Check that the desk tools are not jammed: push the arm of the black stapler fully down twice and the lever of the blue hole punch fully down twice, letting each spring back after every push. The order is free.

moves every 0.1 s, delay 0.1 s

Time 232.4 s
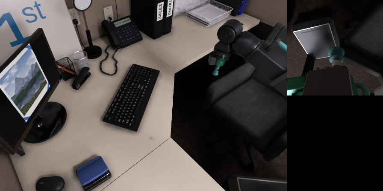C548 R577639406500600500510500599040e596600391

hold
R493501495500499500500
R483504487500498500500
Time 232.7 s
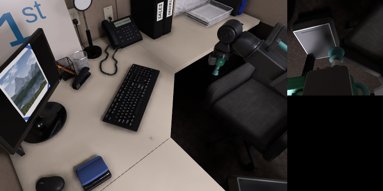C548 R576639405500600500510500600040e595600391

R472507478500498500500
R463509472500498500500
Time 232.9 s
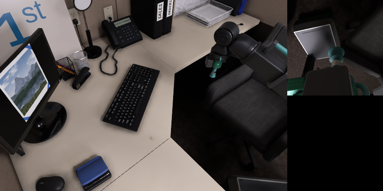C548 R570641400500600500508500600040e590601387

R457510468500497500500
R455510467500496500500
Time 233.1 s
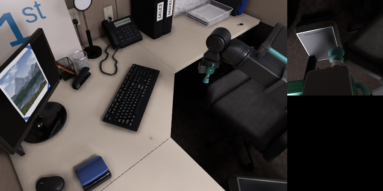C548 R564643395500600500507500600040e586602384

R456510467500496500500
R457511467499497501500
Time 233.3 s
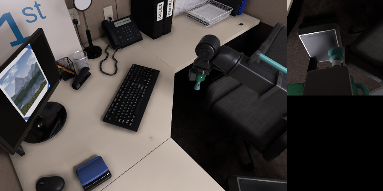C548 R554645388500600501503499600040e577604378

R457510467499497501500
R456510467500496500500
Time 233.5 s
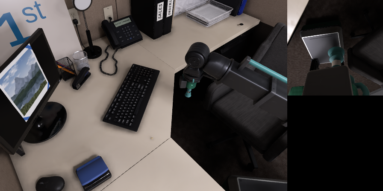C548 R542648379500600500500500600040e564606369

R455511466500495500500
R456511466500496500500
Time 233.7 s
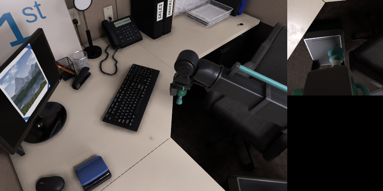C548 R535650373500600500498500600040e559607366

R456510467500496500500
R456510466500496501500
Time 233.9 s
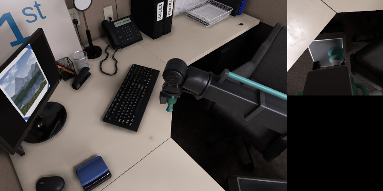C548 R525652365501600500495500600040e550609360

R457510467499496501500
R457510467499496500500
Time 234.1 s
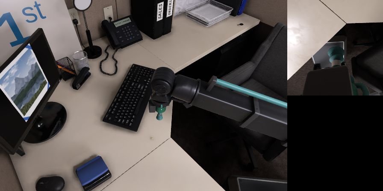C548 R516654358500600501492499600040e541611353

R456511467500496500500
R457510468500496500500
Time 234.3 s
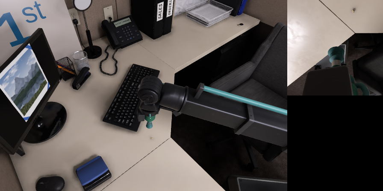C548 R504657348500600500488500599040e528614344

R456510467500496500500
R457510467500496501500
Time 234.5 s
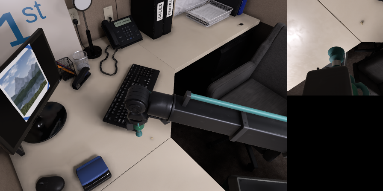C548 R494659341501600500485500599040e518615337

R456510467500496501500
R457510468499496500500
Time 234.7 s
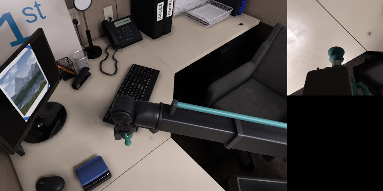C548 R487661335500600501482499598040e513616334

R456511467499497500500
R457511467500497500500
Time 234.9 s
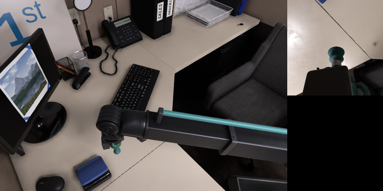C548 R477664328500600500480500598040e504618328

R463508472500497500500
R471506478500497500500
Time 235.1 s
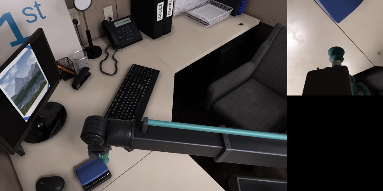C548 R466666320500600500477500597040e491621319

R483504487
R493502495
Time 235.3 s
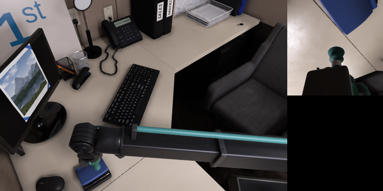C548 R462667317500600500475500597040e488621317

hold
hold
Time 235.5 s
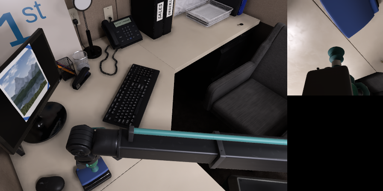C548 R462667316500600500475500597040e486622316

R496513502
R491527504
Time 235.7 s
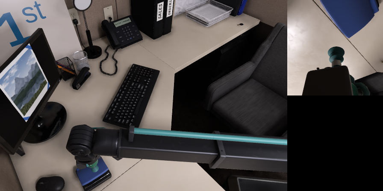C548 R461668316500600500475500597040e486622316

R489537505
R492541504
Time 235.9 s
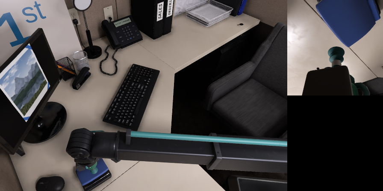C548 R459677317500600500475500597040e483631317

R496538502
R499530499
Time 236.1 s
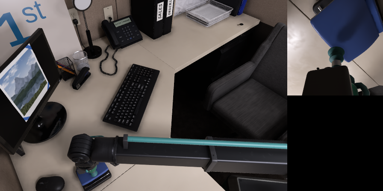C548 R457686318500600500475500597040e482639317

R502523497
R503523496
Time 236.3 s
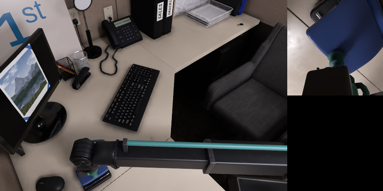C548 R458690317500600500476500597040e482643317

R502520497
R501518499500500500500
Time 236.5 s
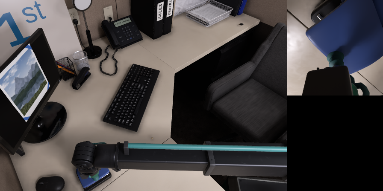C548 R458692317500600500475500597040e483644316

hold
R500514500
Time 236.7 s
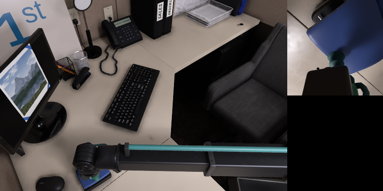C548 R459693316499600500475500597040e483646316

hold
hold
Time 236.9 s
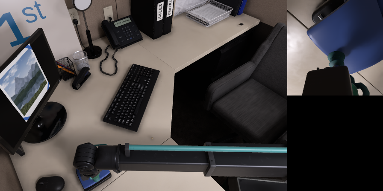C548 R459693316499600500475500597040e483646316

R499514501
R499516501
R499517501
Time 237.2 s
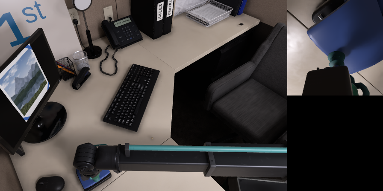C548 R459693316499600500475500597040e483646316

R499514501
R498505503
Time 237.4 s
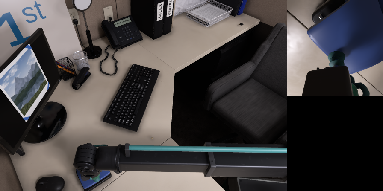C548 R459694316499600500475500597040e483646316

R497495504
R497486504
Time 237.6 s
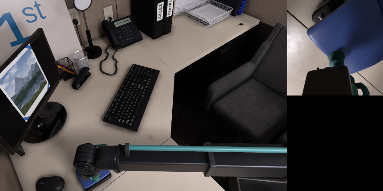C548 R458692317499600500475500597040e483643317

R498481503
R500484501
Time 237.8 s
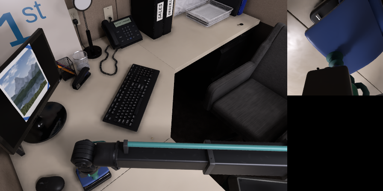C548 R457689318500600500476500597040e482642317

R501492500
R501507499
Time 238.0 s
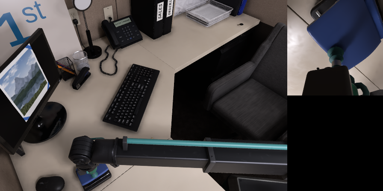C548 R457685318500600500475500597040e482638317

R501521498
R502527497
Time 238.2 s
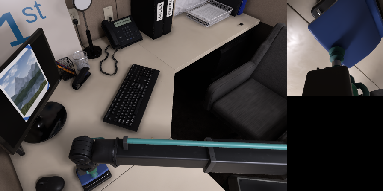C548 R458686318500600500475500597040e483639317

R502526496
R502522497
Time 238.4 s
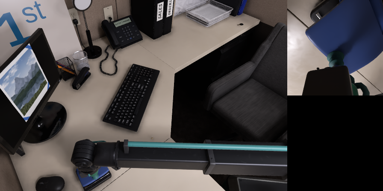C548 R458692317500600500475500597040e483645316

R500520499
R499518500
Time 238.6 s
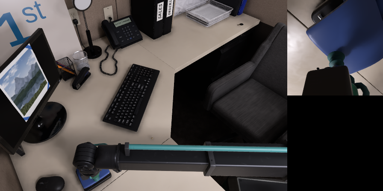C548 R459693316499600500475500597040e483646316

hold
hold
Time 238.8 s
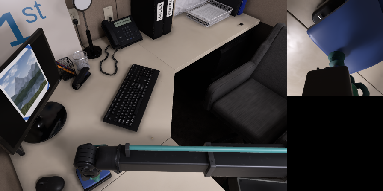C548 R459694316499600500475500597040e484646316

R498503502
R497489504
R496474508500499500500
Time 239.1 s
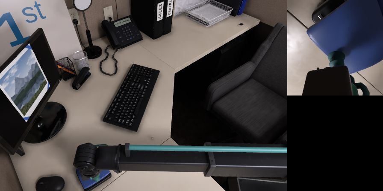C548 R458691317499600500475500597040e483643317

R496461513500498502500
R495457522500496505500
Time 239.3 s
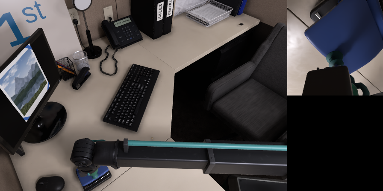C548 R457687318499600500475500597040e483639318

R492457531501493509500
R490464538502491510500
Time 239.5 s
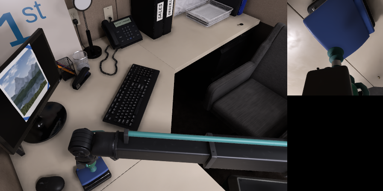C548 R456675325494600500471498596040e484627325

R490471543503491510500
R489480548504491511500
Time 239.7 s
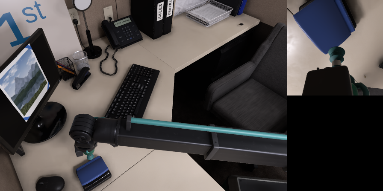C548 R453668333486599501464494593040e485622333

R488488550505491511500
R488494551506490511500
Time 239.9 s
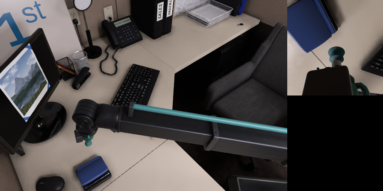C548 R451664344478598503459488590040e486620341

R487496553507490512500
R488498553508490512500
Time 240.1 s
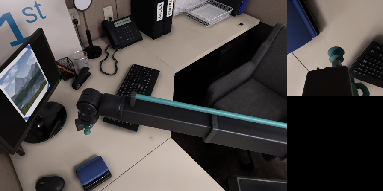C548 R449663352472596505455482587040e487620346

R488498551509490511500
R488498551511491511500
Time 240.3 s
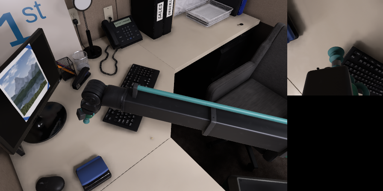C548 R445662367460591508449471581040e489621360

R488498552512491511500
R488498552512491511500
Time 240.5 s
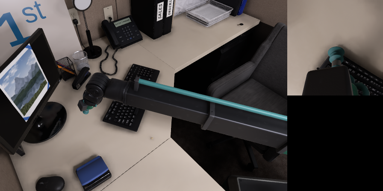C548 R442662378452587513446460574040e490623368

R487498552513491511500
R488498552514492510500
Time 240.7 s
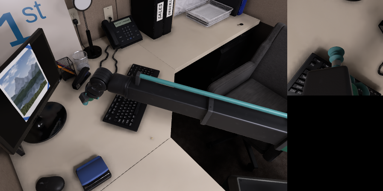C548 R440661390444581517445449566040e490625377

R488498553515493509500
R488498553516493509500
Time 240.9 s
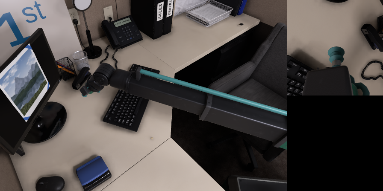C548 R437661402437575522446438557040e490627385

R487498552516493509500
R488498551516494508500
